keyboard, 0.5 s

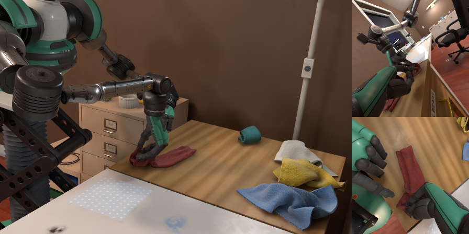R -74 459 987, -62 78 8, 77 62 -10, 0, tips 14 38 125, 21 51 126, 4 49 126, -13 48 122, -28 50 109. L -41 470 1103, -7 87 -49, 12 50 86, 0, tips 33 -78 95, 28 -110 121, 5 -41 64, -10 -37 59, -22 -38 54. Base. Camera 670, 2 33 94, 100 -7 0

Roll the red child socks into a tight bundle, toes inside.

R> d3 f2 k3 l21 z7 thumb -1 -15 2 index 1 14 0 middle 0 10 1 ring 0 9 0 little 0 9 0
